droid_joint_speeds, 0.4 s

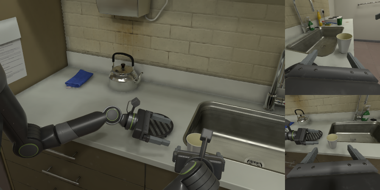R joints 25 1 94 49 -69 135, 628 -43 155, 52 75 -41, 82 -57 0, 100. L joints 11 7 92 45 -36 131, 643 175 78, 87 -41 -28, -47 -87 -17, 100. Torso joints 832. Camera 255 -524 661, 34 81 -48, 93 -37 2

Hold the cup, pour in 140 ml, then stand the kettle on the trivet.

[0.00, 0.00, 0.00, 0.00, 0.00, 0.00, 0.09, -0.13, 0.49, -0.08, 1.02, 0.40, -1.06, 0.45, 0.000]
